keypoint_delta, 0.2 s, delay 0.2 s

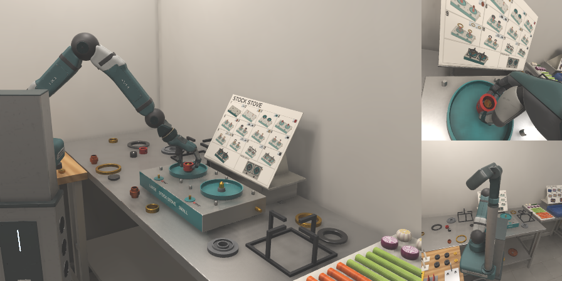R -83 586 1610, 5 97 22, 98 0 -22, 35, tips 15 21 124, 23 72 125, 6 71 125. Base. Camera 695, 0 29 96, 100 -1 0

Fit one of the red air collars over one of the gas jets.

R500505500515500497486500503t500506499i500496499m500497499 B500500500
